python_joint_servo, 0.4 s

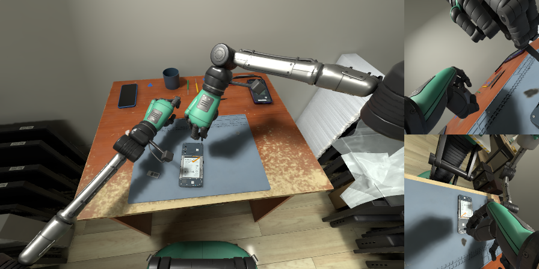R joints 92 23 -94 78 119 -81 -100, 463 -5 845, 10 5 -99, -86 51 -6, 0, tips 13 38 125, 21 48 122, 4 54 123, -9 33 67, -19 34 62. L joints 13 29 -27 104 -3 -8 23, 582 94 824, 73 -26 -63, -52 38 -76, 10, tips 17 -29 107, 18 -65 108, 6 -43 74, -10 -40 66, -21 -40 60. Torso joints 217. Base. Head 0 44. Camera 148 0 1258, 60 0 -80, 0 -100 0
right.servo_j([1.597, 0.398, -1.635, 1.360, 2.072, -1.413, -1.751])
right.gripper.move(0.000)
right.move_thumb(0.013, 0.038, 0.125)
right.move_index(0.021, 0.048, 0.122)
right.move_middle(0.004, 0.054, 0.123)
right.move_ring(-0.009, 0.033, 0.067)
right.move_little(-0.019, 0.034, 0.062)
left.servo_j([0.230, 0.507, -0.464, 1.823, -0.059, -0.138, 0.399])
left.gripper.move(0.010)
left.move_thumb(0.017, -0.029, 0.107)
left.move_index(0.018, -0.065, 0.108)
left.move_middle(0.006, -0.043, 0.074)
left.move_ring(-0.010, -0.040, 0.066)
left.move_little(-0.021, -0.040, 0.060)
torso.move(0.217)
base.move(0.000, 0.000, 0.000)
head.move(0.003, 0.766)

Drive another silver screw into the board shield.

right.move_thumb(0.011, 0.046, 0.122)
right.move_index(0.020, 0.047, 0.122)
right.move_middle(0.005, 0.049, 0.120)
right.move_little(-0.018, 0.034, 0.063)
left.move_thumb(0.017, -0.028, 0.107)
left.move_ring(-0.010, -0.040, 0.065)
head.move(0.004, 0.766)
